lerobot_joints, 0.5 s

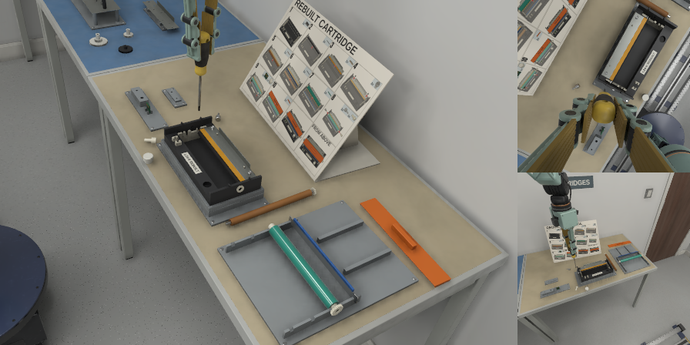R joints 24 21 104 0 55 45, 657 -277 253, 0 0 -100, -93 -36 0, 31. Torso joints 15. Base. Camera 197 -1220 818, 43 62 -66, 86 -50 8
{"j1.pos": 23.8, "j2.pos": 21.1, "j3.pos": 104.4, "j4.pos": -0.2, "j5.pos": 54.5, "j6.pos": 45.3, "grip.pos": 17, "t1.pos": 14.6, "forward.pos": 0.0, "left.pos": 0.0, "turn_left.pos": 0.0}

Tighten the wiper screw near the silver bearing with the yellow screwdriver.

{"j1.pos": 24.4, "j2.pos": 21.4, "j3.pos": 103.7, "j4.pos": -0.1, "j5.pos": 54.9, "j6.pos": -1.5, "grip.pos": 12, "t1.pos": 14.5, "forward.pos": 0.0, "left.pos": 0.1, "turn_left.pos": 0.0}
